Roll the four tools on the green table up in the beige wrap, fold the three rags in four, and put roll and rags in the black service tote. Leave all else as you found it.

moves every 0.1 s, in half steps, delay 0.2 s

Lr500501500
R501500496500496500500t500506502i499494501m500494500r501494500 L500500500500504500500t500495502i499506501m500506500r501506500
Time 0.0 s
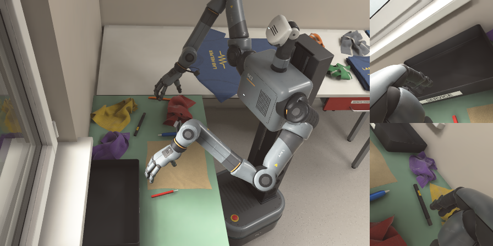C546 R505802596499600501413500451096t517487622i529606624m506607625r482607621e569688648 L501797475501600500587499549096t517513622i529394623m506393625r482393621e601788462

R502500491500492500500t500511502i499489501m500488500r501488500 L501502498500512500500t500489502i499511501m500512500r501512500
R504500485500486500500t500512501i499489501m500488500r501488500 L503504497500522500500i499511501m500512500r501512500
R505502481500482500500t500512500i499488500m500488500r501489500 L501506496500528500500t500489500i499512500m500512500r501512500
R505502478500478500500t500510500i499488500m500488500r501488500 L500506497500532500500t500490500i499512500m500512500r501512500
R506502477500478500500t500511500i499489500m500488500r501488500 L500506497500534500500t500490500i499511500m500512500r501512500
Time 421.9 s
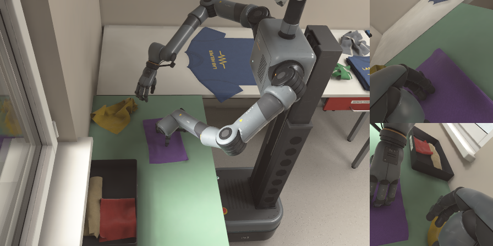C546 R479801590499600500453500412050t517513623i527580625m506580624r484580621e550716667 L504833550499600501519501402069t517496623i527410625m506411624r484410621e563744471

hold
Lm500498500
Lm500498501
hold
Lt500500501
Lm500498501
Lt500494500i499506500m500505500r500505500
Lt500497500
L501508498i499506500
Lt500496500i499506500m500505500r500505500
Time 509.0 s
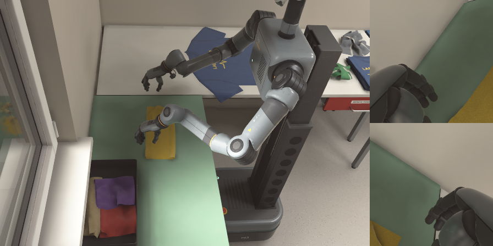C546 R484808611498600500400498508037t517520623i526573625m506573624r485573621e587766656 L485813528499599490598499478036t517480624i526427625m506427624r485426621e573749465

R507476514500492497500 L505486509503508500500
R502484510501494498500 L503492505
R502492504 L500496503500502500500
hold
hold
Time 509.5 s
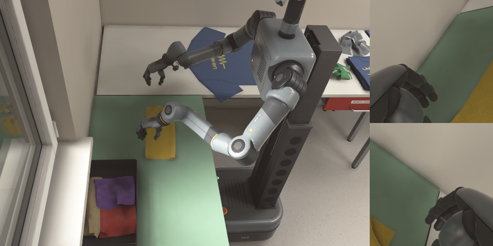C546 R486801616500600500400500500037t517520623i526573625m506573624r485573621e587763661 L487809530498600493596500471036t517480624i526427625m506427624r485426621e574747463

hold
L504500508500506500500t500506500i501494500m500494500r500495500
L506502515503514500500t500511500i501489500m500489500r499489500
L509502520503522500500t500516500i502484500m500484500r499486500
L511504524501526498500r499488500e488484495
Re498496506 L513504529501528498500
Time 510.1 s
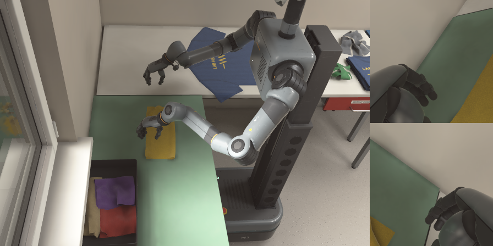C546 R486801616500600500400500500037t517520623i526573625m506573624r485573621e588763662 L487810532498600494594500466046t517484624i526422625m506422624r485422621e574747463

L513504529501530498500
L512504530503530497500
L512504530503528497500
L513504529503528500500
L511502527503530500500
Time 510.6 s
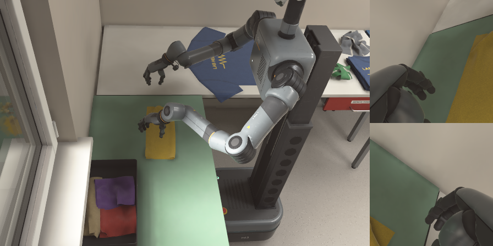C546 R486801616500600500400500500037t517520623i526573625m506573624r485573621e587762662 L490811539497600496583500444069t517496624i527411625m506410624r484410621e570743462

L511504527503530497500
L510504529503530497500
L513508529501528498500
L510512526500528500500
L511516524501530498500
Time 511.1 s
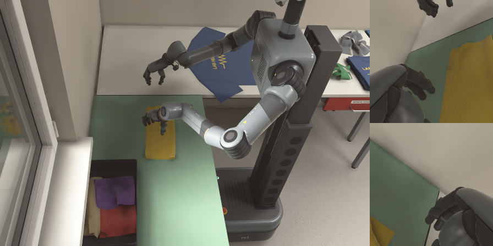C546 R486801616500600500400500500037t517520623i526573625m506573624r485573621e587762662 L494812548498600499562500422070t517496624i527411625m506410624r484410621e565738464

L511516524501530498500
L509516523500528500500
L508516525500528500500
L509516523500530497500
L509516523500530497500e477492531
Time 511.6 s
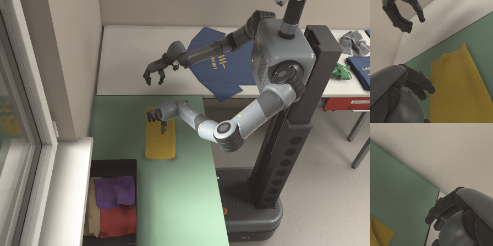C546 R486801616500600500400500500037t517520623i526573625m506573624r485573621e587762662 L496816554498600500539500408070t517496624i527411625m506410624r484410621e559735469

L509518523500528500500e480498530
L508522522500526500500
L507530514500520500500
L504534508500514500500
L503530503500510500500
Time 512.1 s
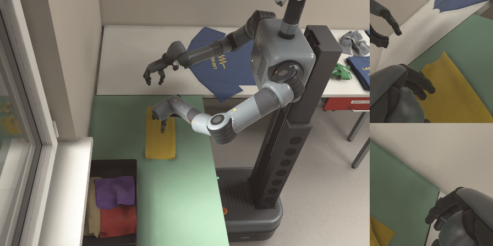C546 R486801616500600500400500500037t517520623i526573625m506573624r485573621e587762662 L499821561500600500513500401070t517496624i527410625m506410624r484410621e553734477

L502520501500506500500
hold
L500502500
hold
hold
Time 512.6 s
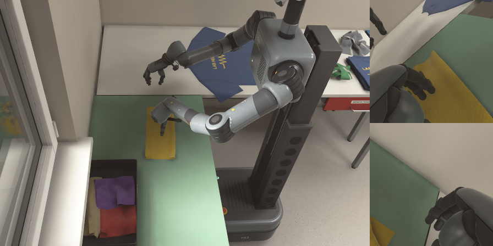C546 R486801616500600500400500500037t517520623i526573625m506573624r485573621e587762662 L499828562500600500505501400070t517496624i527410625m506410624r484410621e553739482

L500506500
L503510500
L504512501
L504512501
L502512501498500499500
L502510501
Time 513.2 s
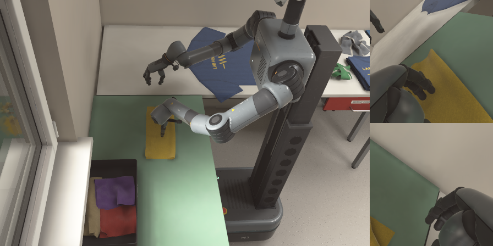C546 R486801616500600500400500500037t517520623i526573625m506573624r485573621e587762662 L500830562500600500505500400070t517496624i527410625m506410624r484410621e553739482

L502506501
hold
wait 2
L500502500
L500506500
L500508500
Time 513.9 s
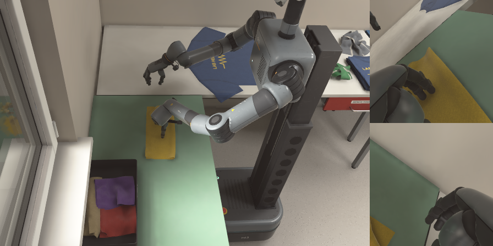C546 R486801616500600500400500500037t517520623i526573625m506573624r485573621e587762662 L500832562500600500505500400070t517496624i527410625m506410624r484410621e554741483

L500508500
L500508500
L501510498
hold
Lm500499501
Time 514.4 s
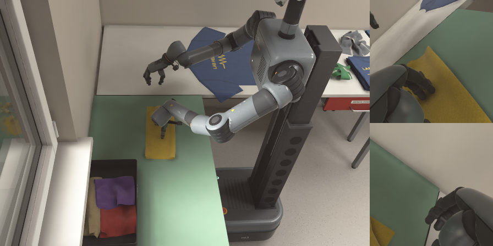C546 R486801616500600500400500500037t517520623i526573625m506573624r485573621e587762662 L500833562500600500505500400069t517496624i527411625m506410624r484410621e554742484

hold
hold
Li500499500
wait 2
Lt500495500i500505500m500505501r500505500
hold
L501508498t500495500m500505500r500505500
Lt500495500i500505500m500505500r500505500
Lt500495500i500505500m500505500r500505500
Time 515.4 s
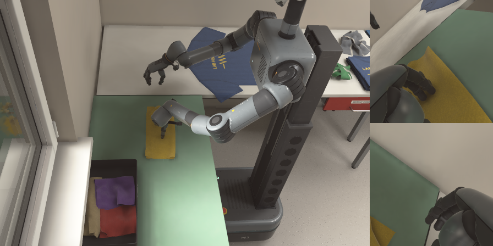C546 R486801616500600500400500500037t517520623i526573625m506573624r485573621e587762662 L500833562500600501505501400067t517495623i527412625m506412624r484412621e554742484

Lt500495500m500505500r500505500
Lt500495500i500505500m500505500r500505500
Lt500495500i500505500m500505500r500505500
Lt500495500m500505500r500505500
Lt500495500i500505500m500505500r500505500
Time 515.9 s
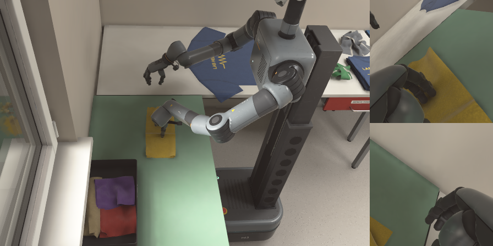C546 R486801616500600500400500500037t517520623i526573625m506573624r485573621e587762662 L500833563500600500505500400055t516490623i527418625m506419624r485421621e554742484

Lt501495500i500505500m500505500r500505500
Lm500505500r500505500
Lt500495500i500505500m500505500r500505500
L501508496i500505500m500504500r500505500
Lt500495500m500505500r500505500
